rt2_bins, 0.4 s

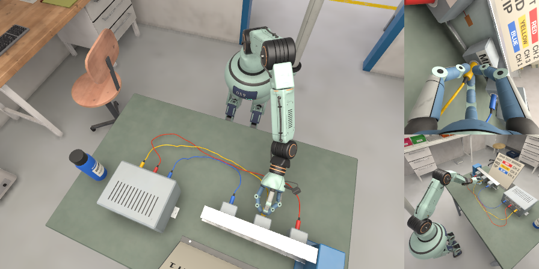R 719 266 77, 91 2 -42, 23 -86 45, 10, tips 0 -12 145, 6 6 143, -16 7 146. Base. Camera 955 168 1005, -44 -24 -87, -38 92 -7

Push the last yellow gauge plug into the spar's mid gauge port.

0 120 128 130 128 128 128 255 128 128 128 129 129 129 127 129 129 128 128 128
